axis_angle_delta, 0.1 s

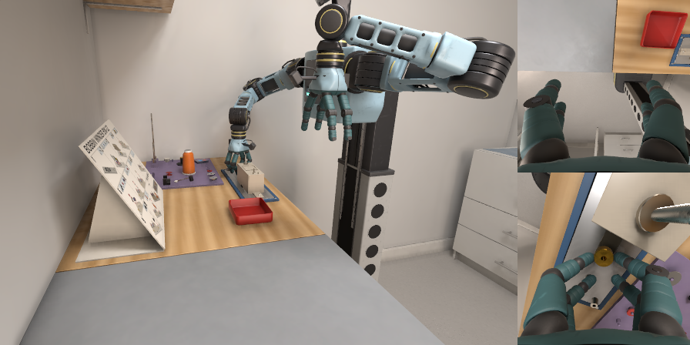R 335 -218 34, 0 0 -100, 88 47 0, 25, tips 19 -20 131, 19 21 131, -19 19 131, -19 -19 131. L 286 360 292, 0 0 -100, 0 -100 0, 112, tips 19 66 131, 19 -66 131, -19 -66 131, -19 66 131. Base. Camera 658 1001 406, -30 -91 -29, -95 31 2

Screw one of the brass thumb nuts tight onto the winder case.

right position: -0.9 -0.2 0.0; rotation: 0.00 0.00 -1.00 28.1; gripper: 1.9; thumb: 0.0 0.2 0.0; index: 0.0 -0.4 0.0; middle: 0.0 -0.3 0.0; ring: 0.0 0.3 0.0
left position: 0.0 0.0 0.0; rotation: 0.21 -0.97 0.08 0.1
base: 0.0 0.0 0.0
